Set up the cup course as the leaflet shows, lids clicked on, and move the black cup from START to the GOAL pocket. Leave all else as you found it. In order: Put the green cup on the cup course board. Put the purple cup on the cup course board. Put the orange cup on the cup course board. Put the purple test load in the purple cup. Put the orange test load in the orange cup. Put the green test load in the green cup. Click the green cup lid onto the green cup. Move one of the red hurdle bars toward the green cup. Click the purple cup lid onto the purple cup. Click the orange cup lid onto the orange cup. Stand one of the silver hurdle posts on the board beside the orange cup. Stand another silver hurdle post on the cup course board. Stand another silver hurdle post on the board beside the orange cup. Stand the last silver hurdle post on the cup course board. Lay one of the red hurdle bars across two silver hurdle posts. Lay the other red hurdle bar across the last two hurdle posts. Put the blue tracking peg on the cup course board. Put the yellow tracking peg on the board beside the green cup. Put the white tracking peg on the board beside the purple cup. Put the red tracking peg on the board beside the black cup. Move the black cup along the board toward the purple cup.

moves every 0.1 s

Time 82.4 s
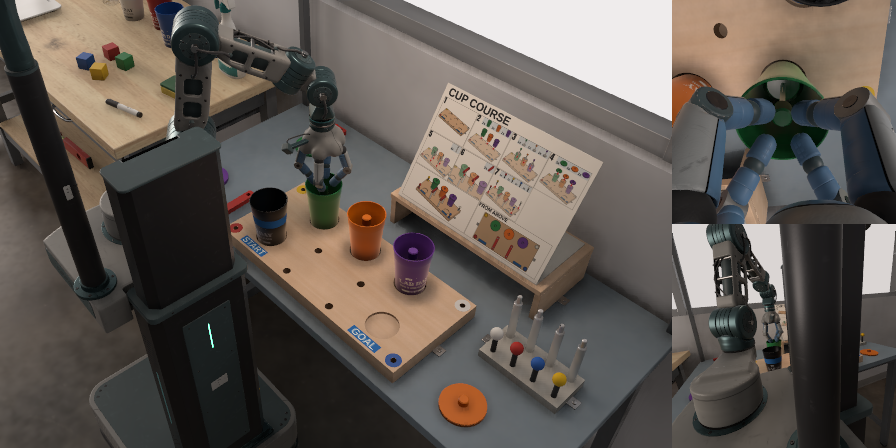C543 R493771588500600500517500599031t500474656i524500656m500524656r475500656e429673581

R498469514i506500502m500506501
R497478526r497500501
R495490536
R494503545t500499500i502500500
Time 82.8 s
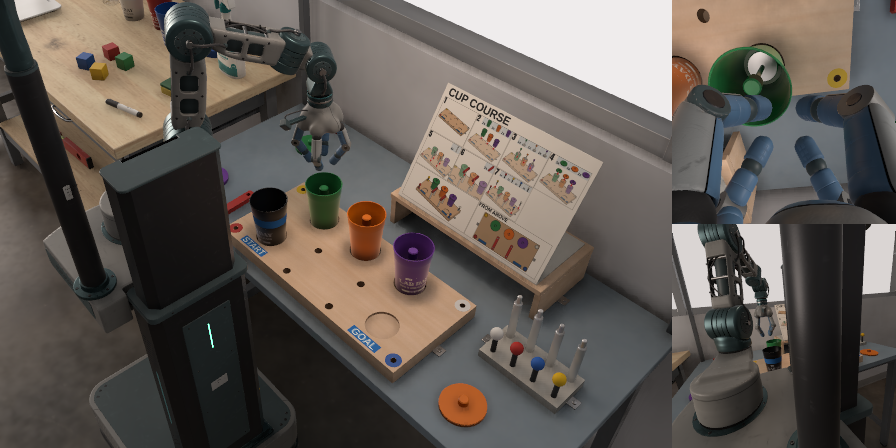C543 R491763600500600500517500599038t500472657i528500657m500529657r471500657e425673584

R494513550m500501500
R494520551i501500500
R493522550
R493523550
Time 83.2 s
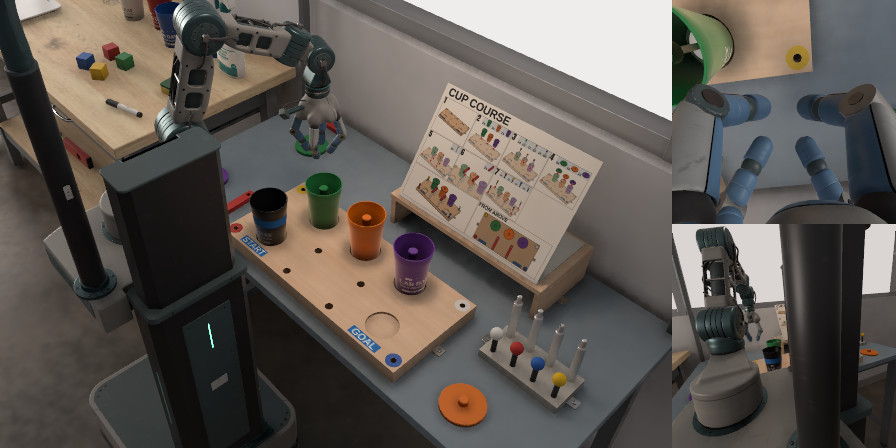C543 R489771622500600499517501599040t500471657i529500657m500529657r471500657e429675594

R493523550
R494523550
R494523549
R494523549
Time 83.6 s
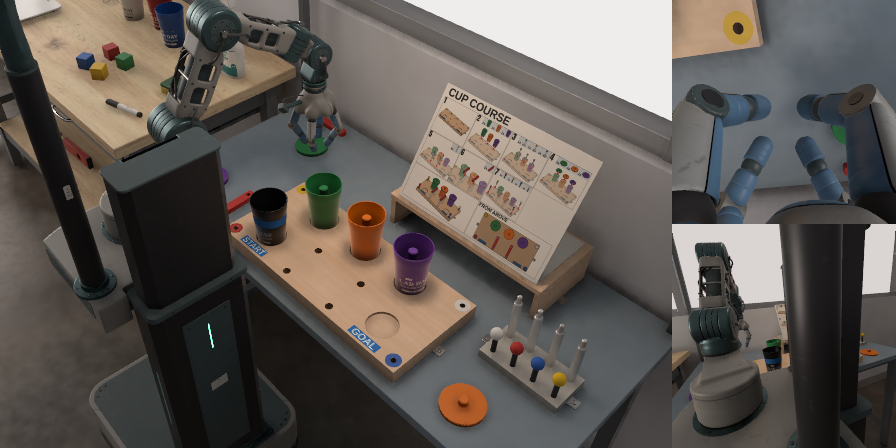C543 R487781643500600499517501599040t500471657i529500657m500529657r471500657e434679607

R493523550
R493523550
R494523549
R494523548
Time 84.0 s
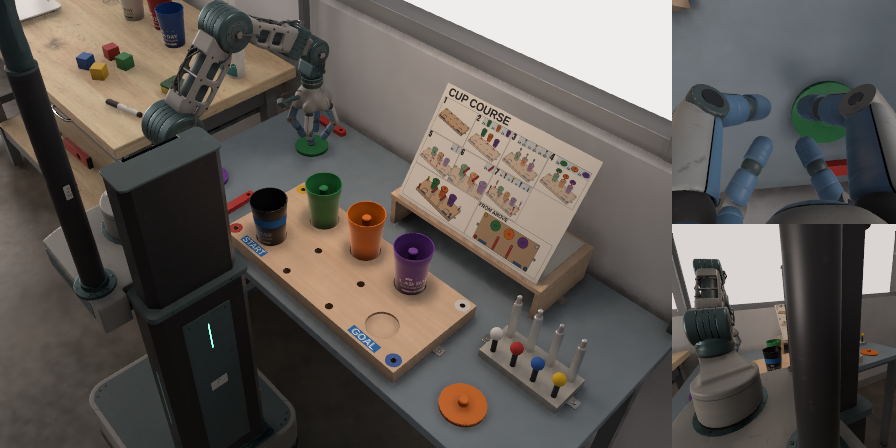C543 R484791664500600499517501599040t500471657i529500657m500529657r471500657e438688621

R494521546
R496516536
R497511524
R499505511
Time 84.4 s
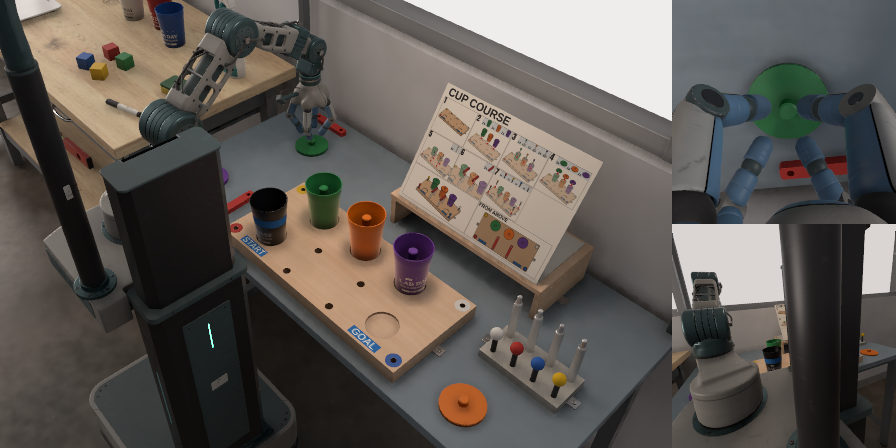C543 R482798678500600499517501599040t500471657i529500657m500529657r471500657e440697631

hold
R501500500
hold
hold
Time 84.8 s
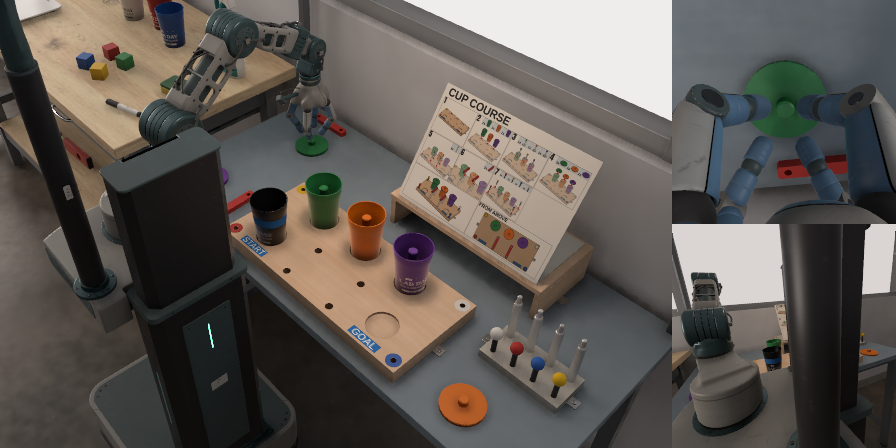C543 R482798678500600500517500599040t500471657i529500657m500529657r471500657e440698632

R500507500t500501500i499500500m500498500r502500500
R499514500t500505498i492500497m500491497r509500497
R499517500t500502499i498500499m500498499r503500499
R500515500t500505498i492500497m500492497r508500497
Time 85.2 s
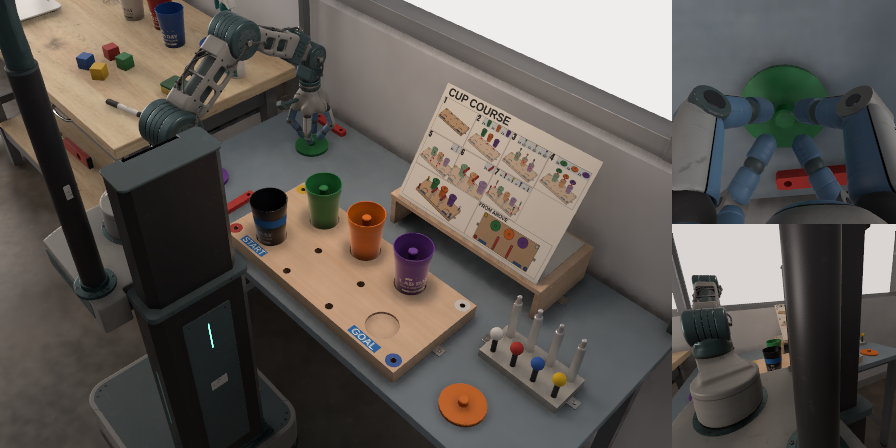C543 R482804678500600500517500599032t500474656i525500656m500525656r476500656e441700633

R500512499t500507502i494500502m500494502r506500502
R500510500t500508502i492500502m500492502r508500502
R500506500i496500502m500496502r503500502
Rt500504497i494500497m500494497r506500497
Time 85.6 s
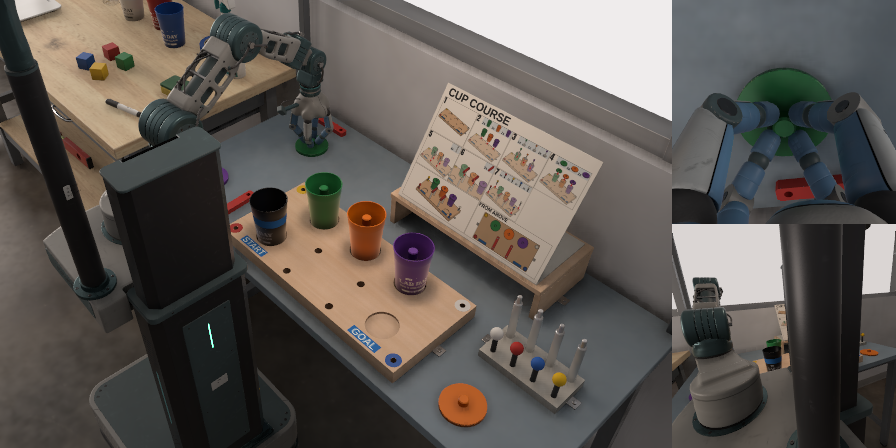C543 R482807678500600500517500599019t500481658i520500658m500519658r481500658e442702634

Rt500508495i486500492m500487492r514500492
Rt500511493i482500489m500482489r519500489
Ri482500490
R500493499
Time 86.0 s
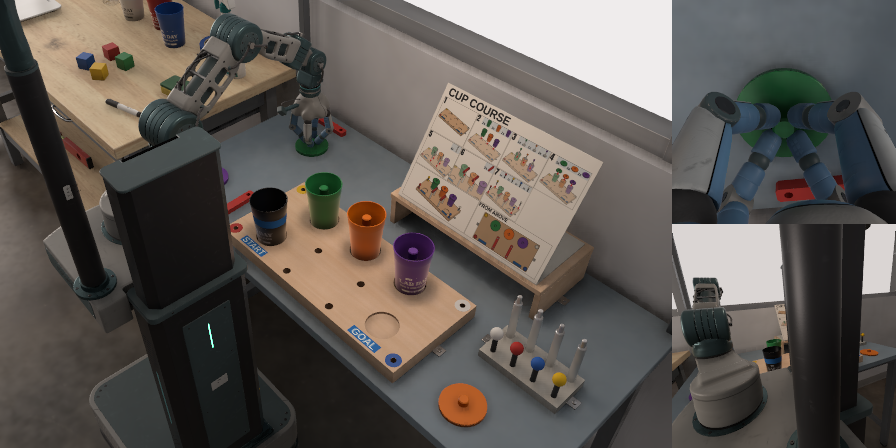C543 R482807678500600500517500599016t500482656i518500656m500517656r483500656e442702634

R500482499
R501468494
R502457485
R503454473
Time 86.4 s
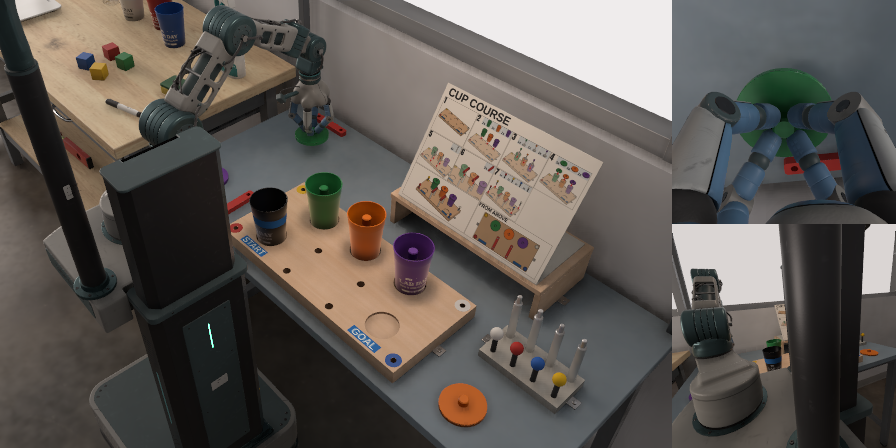C543 R483793674500600500517500599016t500482656i518500656m500517656r483500656e439695629

R504458464e493471468
R506464457
R507469453
R506473450
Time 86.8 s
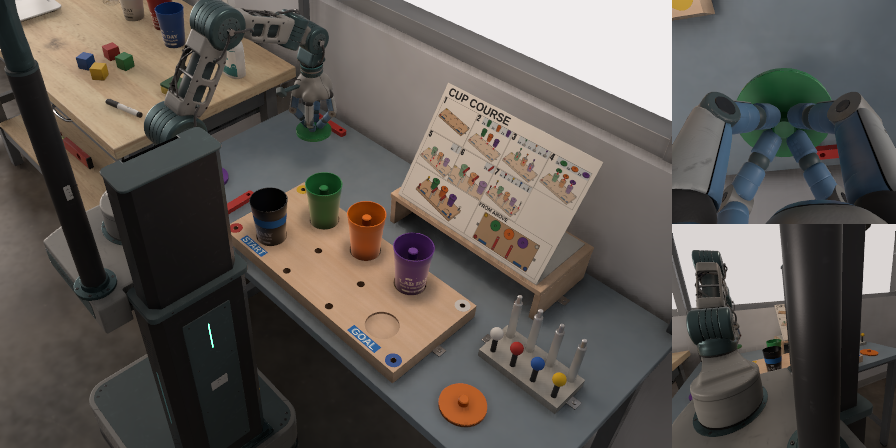C543 R485778656501600501517499599016t500482656i518500656m500517656r483500656e435683615

R506476448
R507479446
R507481446
R507483445
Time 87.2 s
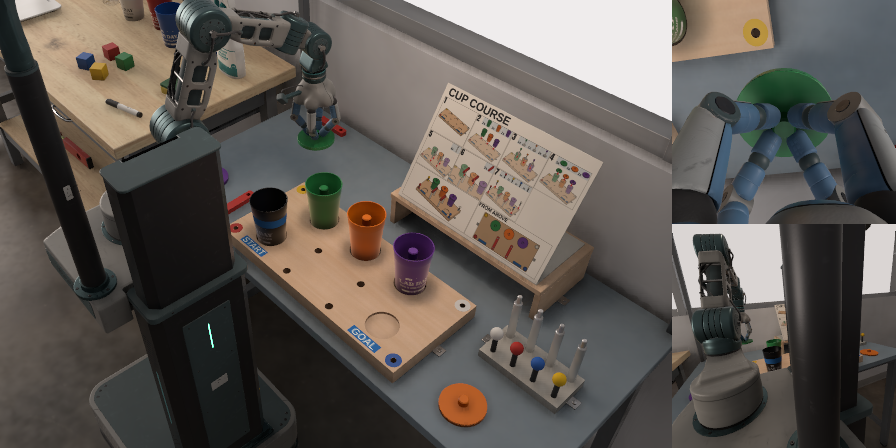C543 R487769633501600501517499599016t500482656i518500656m500517656r483500656e430676601

R507484445
R508486445
R507487445
R507489445
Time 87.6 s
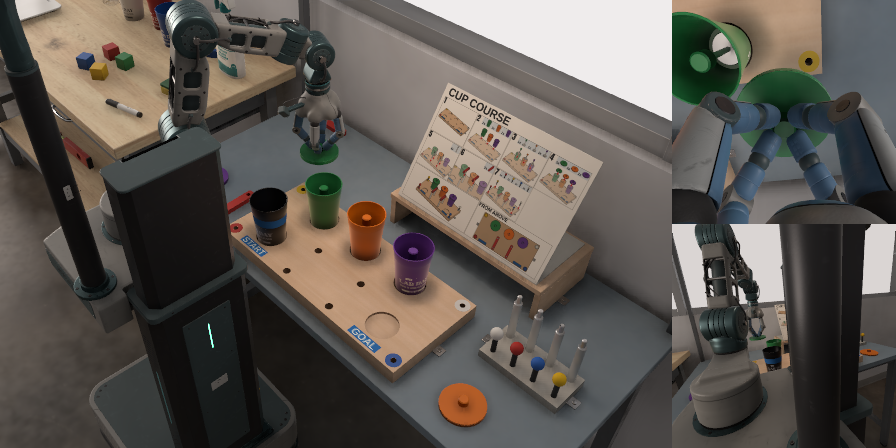C543 R490763610500600501517499599016t500482656i518500656m500517656r483500656e426673589

R507491444
R507496449
R506503459t500509496r518500490
R504508473
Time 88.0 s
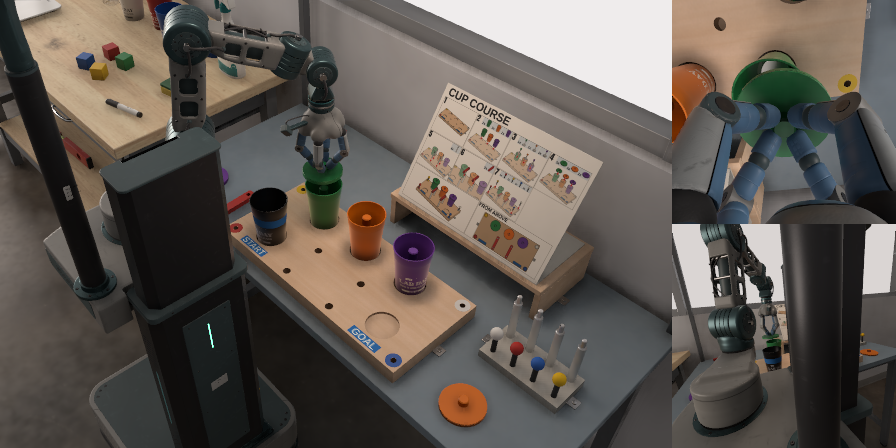C543 R493763590500600501517499599016t500482656i518500656m500517656r483500656e425673582

R502511485
R500509494
hold
hold
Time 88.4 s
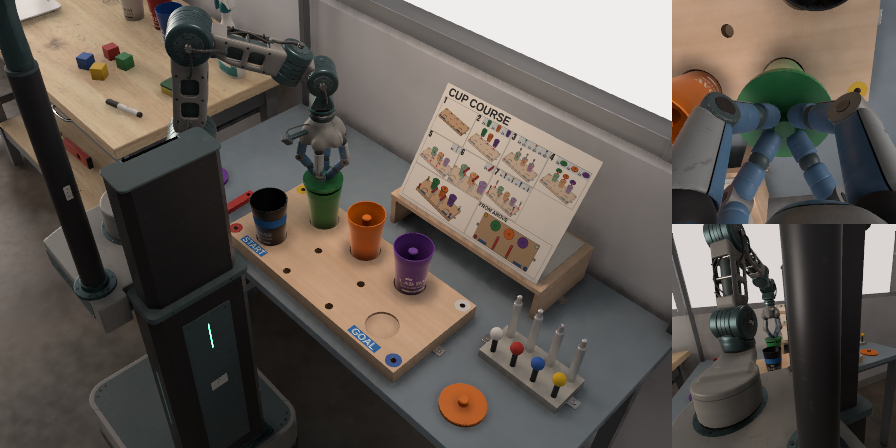C543 R493766587500600500517500599016t500482656i518500656m500517656r483500656e427673580

R500500500
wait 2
R500501501
R501503501
R501505501
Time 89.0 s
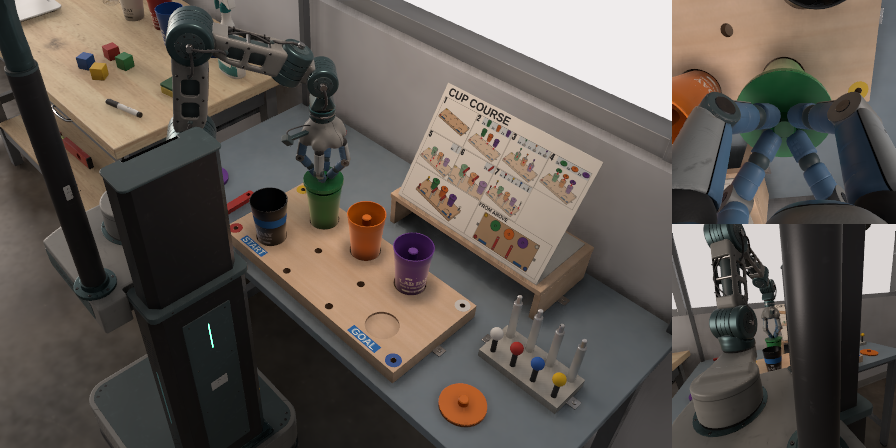C543 R493767588500600500517500599016t500482656i518500656m500517656r483500656e427673581

R500506500
R499506500
R499506500
R500506500
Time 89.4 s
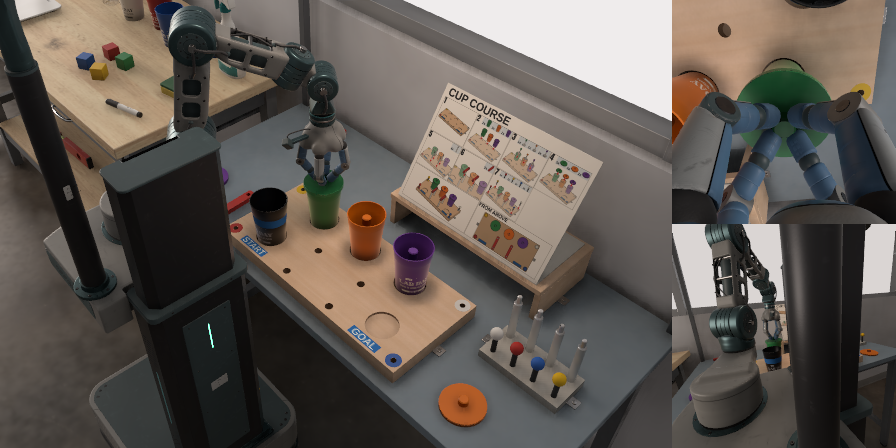C543 R493769588500600500517500599016t500482656i518500656m500517656r483500656e428673581

R500505500
R500505500
R500507500
R500508500
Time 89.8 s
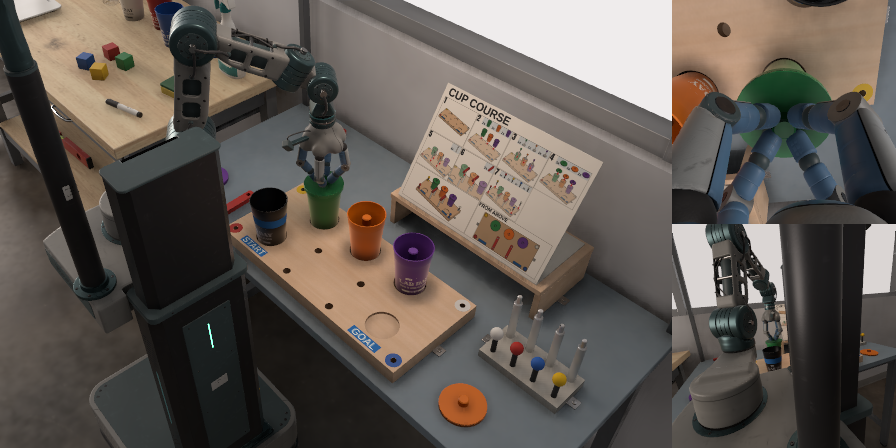C543 R493770588500600500517500599016t500482656i518500656m500517655r483500656e429673581

R500508500
Rt500510495
hold
R499507500
hold
R499504500
R499501500t500509495i485500492m500485492r516500491
R500500500t500504498i493500497m500493497r507500497
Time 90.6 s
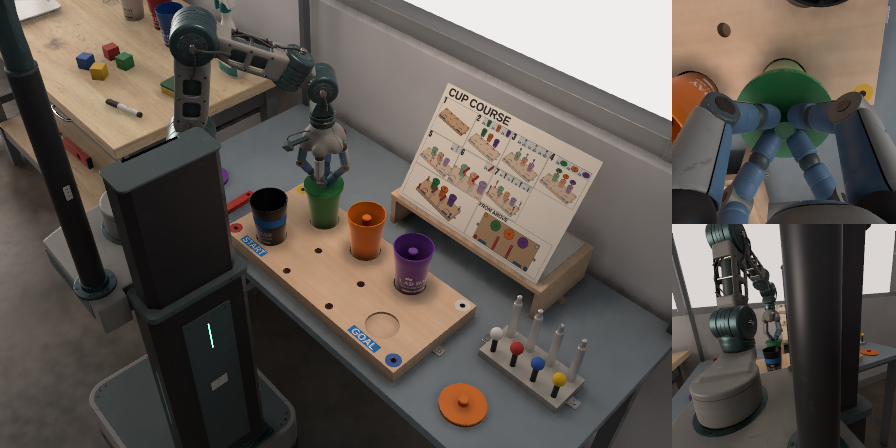C543 R493770588500600500517500599016t500482656i518500656m500517655r483500656e428673581

R500500500t500499500i501500500m500501500r499500500
Rt500498500i502500500m500503500r498500500
Rt500496500i504500500m500504500r496500500
hold
Ri503500500r497500500
Rt500497501i503500501m500503501r496500501
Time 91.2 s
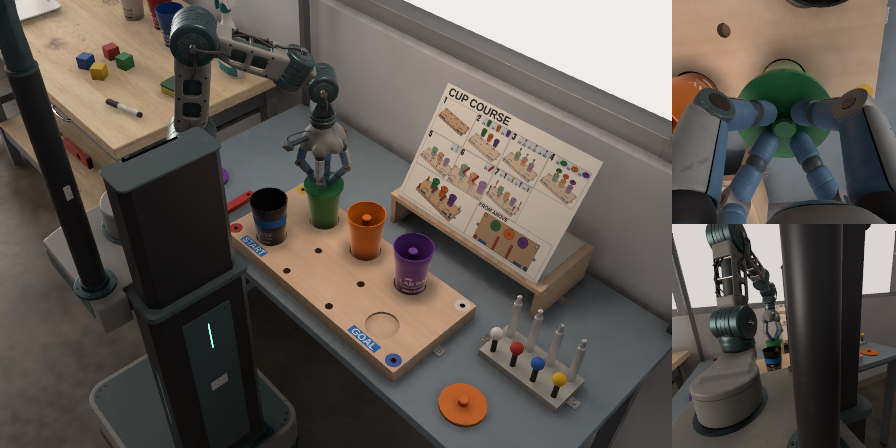C543 R493770588500600500517500599025t500477656i523500656m500522656r478500656e429673581

Rt500497501i503500501m500504501r495500501
Rt500497501i503500501m500504501
Rt500498501m500503501
Rt500498501i502500501m500502501
Rr499500500
hold
R500497500t500492500i508500500m500509500r491500500
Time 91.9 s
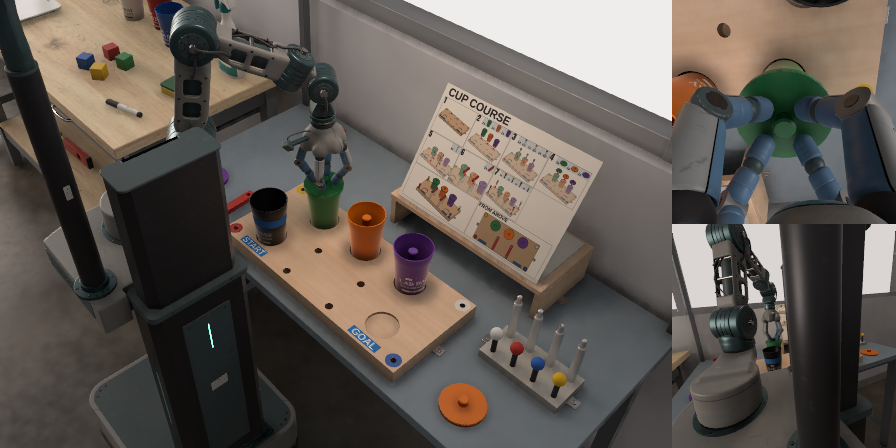C543 R493770588500600500517500599034t500473658i527500658m500526657r474500657e429673581

R500487501t500480500i520500500m500520500r480500500
R499478503t500473500i531500500m500531500r469500500
R498475509t500472500i529500500m500529500r472500500
R497478518
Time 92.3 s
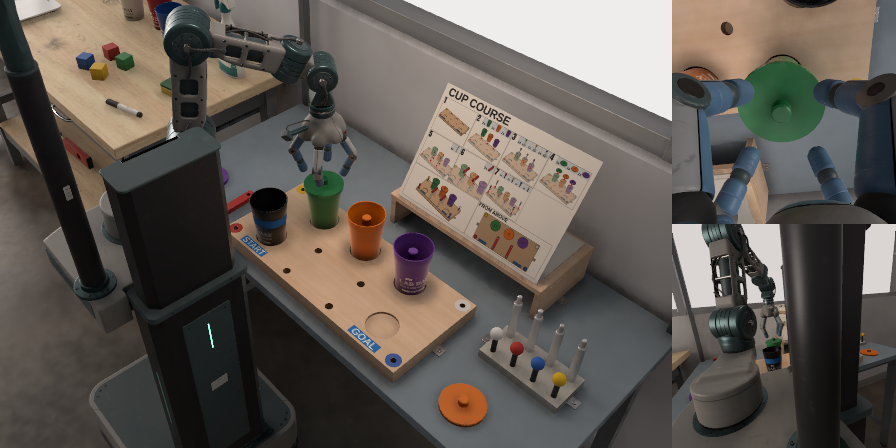C543 R493762589500600500517500599087t500447658i553500658m500553658r447500658e425673581

R495488531499499502500
R494499542499498502500r496500500
R494509548499498502500m500501500
R493516550499498501500
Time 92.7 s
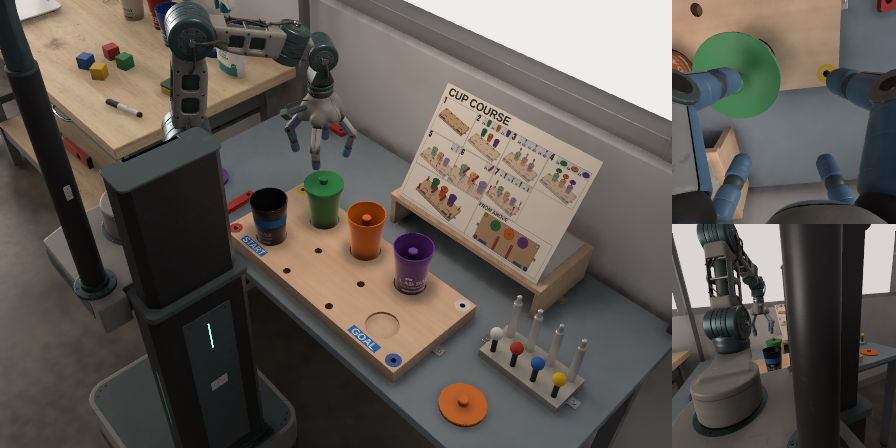C543 R491761605498600498515502599105t500438658i562500658m500562658r439500658e426673587

R492519550499498501500
R492521550499498501500
R493521550499498501500
R493521549499498501500
